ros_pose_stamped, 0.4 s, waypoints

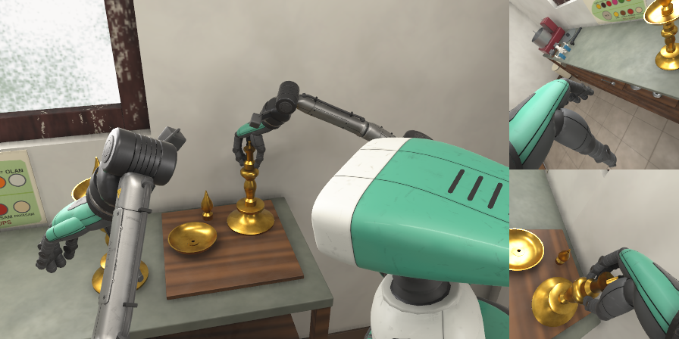R 526 -465 987, -2 0 -100, 96 -28 -2, 24, tips 14 28 124, 24 67 125, 6 67 125, -10 40 62, -21 40 56. L 520 133 1138, 0 0 -100, -100 0 0, 96, tips 15 12 123, 21 -106 124, 4 -106 125, -13 -107 122, -28 -104 102. Base. Camera 144 514 1568, 31 -81 -50, -94 -35 -1
right_pose: {position: {x: 0.5261, y: -0.4651, z: 0.9870}, orientation: {x: -0.799, y: -0.602, z: 0.008, w: 0.006}}
right_gripper: {position: 0.0242}
right_thumb: {thumb_x: 0.0136, thumb_y: 0.0278, thumb_z: 0.1238}
right_index: {index_x: 0.0238, index_y: 0.0668, index_z: 0.1251}
right_middle: {middle_x: 0.0063, middle_y: 0.0672, middle_z: 0.1248}
right_ring: {ring_x: -0.0102, ring_y: 0.0404, ring_z: 0.0621}
right_little: {little_x: -0.0209, little_y: 0.0395, little_z: 0.0561}
left_pose: {position: {x: 0.5197, y: 0.1333, z: 1.1377}, orientation: {x: -0.707, y: 0.707, z: 0.002, w: 0.001}}
left_gripper: {position: 0.0960}
left_thumb: {thumb_x: 0.0151, thumb_y: 0.0120, thumb_z: 0.1231}
left_index: {index_x: 0.0211, index_y: -0.1057, index_z: 0.1242}
left_middle: {middle_x: 0.0040, middle_y: -0.1062, middle_z: 0.1253}
left_ring: {ring_x: -0.0125, ring_y: -0.1069, ring_z: 0.1215}
left_little: {little_x: -0.0281, little_y: -0.1044, little_z: 0.1022}
base: {forward: 0.0000, left: 0.0000, turn_left: 0.000}

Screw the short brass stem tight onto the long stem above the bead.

right_pose: {position: {x: 0.5278, y: -0.4649, z: 0.9887}, orientation: {x: -0.977, y: -0.215, z: 0.005, w: 0.001}}
right_gripper: {position: 0.0233}
right_thumb: {thumb_x: 0.0136, thumb_y: 0.0275, thumb_z: 0.1231}
right_index: {index_x: 0.0235, index_y: 0.0676, index_z: 0.1250}
right_middle: {middle_x: 0.0069, middle_y: 0.0679, middle_z: 0.1249}
right_little: {little_x: -0.0210, little_y: 0.0391, little_z: 0.0560}
left_pose: {position: {x: 0.5200, y: 0.1334, z: 1.1375}, orientation: {x: -0.707, y: 0.707, z: 0.002, w: 0.001}}
